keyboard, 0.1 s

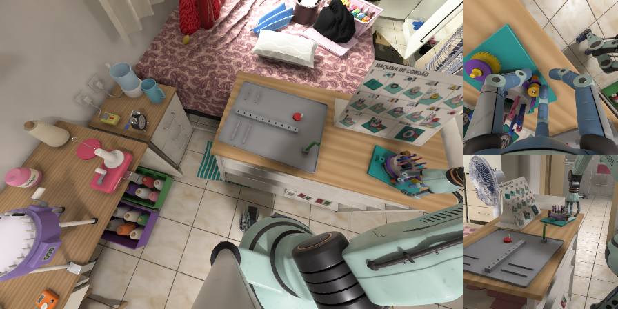R 721 641 111, 0 100 0, -100 0 1, 29, tips 0 -25 147, 21 12 147, -12 13 144. Base. Camera 704, 0 93 36, 100 0 0

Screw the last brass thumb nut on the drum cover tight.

> d1 w3 z6 middle -2 -1 0
